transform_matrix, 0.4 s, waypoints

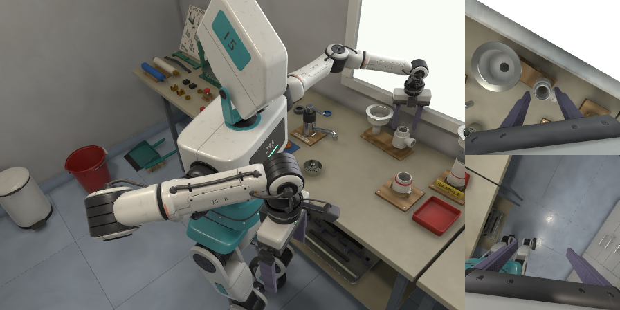R 336 -286 431, 0 0 -100, 0 -100 0, 128. L 405 659 138, 0 0 -100, 96 29 0, 64. Base. Camera 535 -670 1133, -46 59 -67, 84 53 -11
right matrix: 1.000 -0.001 0.000 0.336 -0.001 -1.000 0.000 -0.286 0.000 0.000 -1.000 0.431; gripper: 0.128
left matrix: -0.291 0.957 -0.001 0.405 0.957 0.291 -0.001 0.659 -0.001 -0.001 -1.000 0.138; gripper: 0.064
base: 0.000 0.000 0.000

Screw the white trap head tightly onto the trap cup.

left matrix: -0.291 0.957 0.001 0.405 0.957 0.291 -0.001 0.658 -0.001 0.000 -1.000 0.121
